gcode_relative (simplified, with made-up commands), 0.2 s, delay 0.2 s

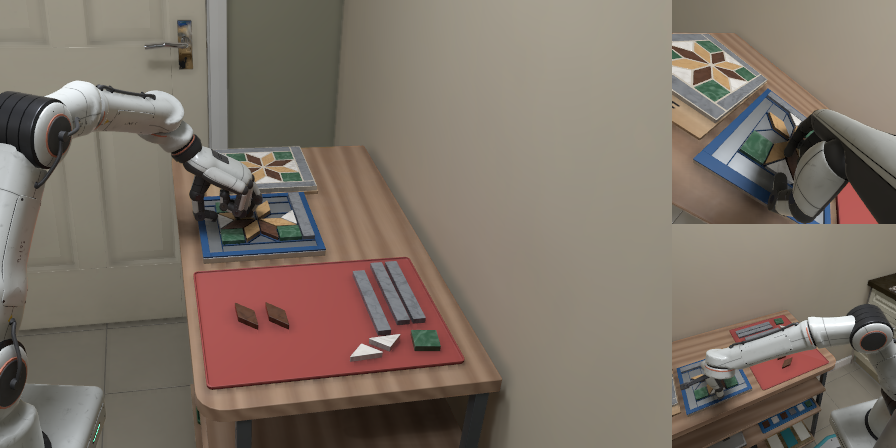R 349 617 24, 0 0 -100, 98 22 0, 19, tips 24 38 155, 24 93 156, 9 62 93, -14 60 83, -31 58 75. Base. Camera 520 -858 891, 4 86 -50, 100 -1 6

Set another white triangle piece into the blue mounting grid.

G91 G1 X1.1 Y-5.8 Z8.6 A-0.1 B0.0 C0.8 S19.4
M100 (middle) 0.0 -0.2 6.5
M100 (ring) 0.2 -1.0 3.5
M100 (little) 0.5 -1.5 3.8
